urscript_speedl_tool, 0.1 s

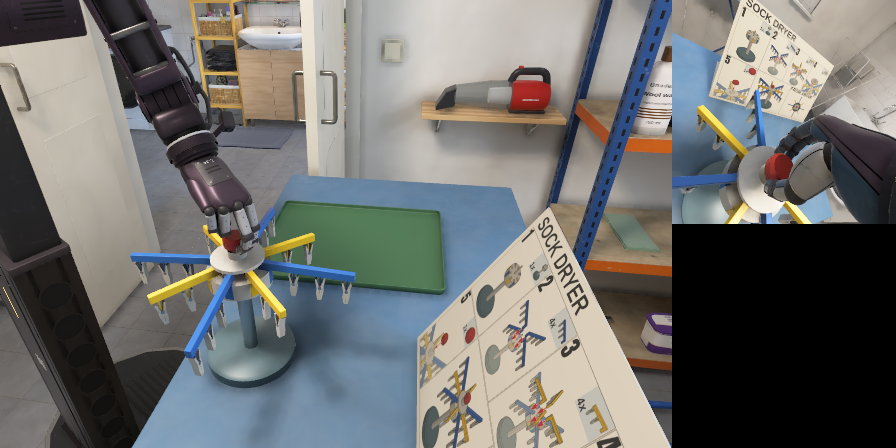R -140 334 518, 0 100 0, 70 0 -71, 27, tips 12 18 105, 20 57 105, 5 58 105, -8 35 48, -18 35 43. Base. Camera 556, -1 52 86, 100 1 0

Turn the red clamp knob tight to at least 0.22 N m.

speedl(in_tool([-0.002, -0.005, 0.000, 0.02, -0.08, 1.72]), a=5)
rq_move(216)
set_thumb([0.000, 0.000, 0.000])
set_index([0.000, 0.000, 0.000])
set_middle([0.000, 0.000, 0.000])
set_ring([0.000, 0.000, 0.000])
set_little([0.000, 0.000, 0.000])
set_base([0.000, 0.000, 0.00])
